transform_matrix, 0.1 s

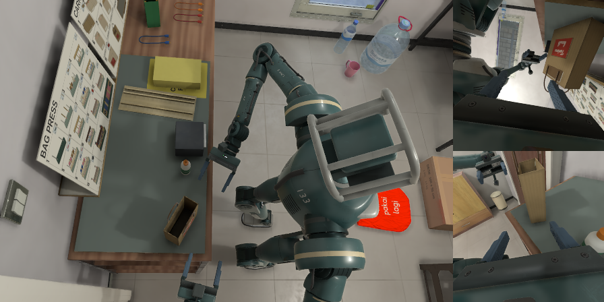R 347 -65 103, 41 82 -40, 90 -44 1, 84. L 369 210 152, -23 -96 -13, 97 -24 3, 84. Base. Camera 436 310 1259, -11 -40 -91, -99 0 12
right matrix: 0.174 0.896 0.409 0.347 0.365 -0.445 0.818 -0.065 0.915 0.007 -0.404 0.103; gripper: 0.084
left matrix: 0.060 0.971 -0.230 0.369 0.121 -0.236 -0.964 0.210 -0.991 0.030 -0.132 0.152; gripper: 0.084
base: 0.000 0.000 0.000

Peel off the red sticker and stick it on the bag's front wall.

done
